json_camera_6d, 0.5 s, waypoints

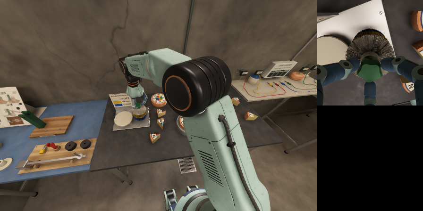R -127 -8 649, 0 68 73, 76 48 -44, 35, tips 0 -26 146, 22 13 146, -22 13 146. Base. Camera 628, 0 -68 -73
{"arm": {"position": [-0.127, -0.008, 0.649], "rotation": [0.654, -0.554, 0.515, 0.756, 0.482, -0.442], "gripper": 0.035, "thumb": [0.000, -0.026, 0.146], "index": [0.022, 0.013, 0.146], "middle": [-0.022, 0.013, 0.146]}, "base": [0.000, 0.000, 0.000]}

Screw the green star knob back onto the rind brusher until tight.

{"arm": {"position": [-0.127, -0.008, 0.649], "rotation": [0.204, -0.718, 0.666, 0.979, 0.152, -0.137], "gripper": 0.042, "thumb": [0.000, -0.029, 0.146], "index": [0.024, 0.014, 0.146], "middle": [-0.025, 0.015, 0.146]}, "base": [0.000, 0.000, 0.000]}
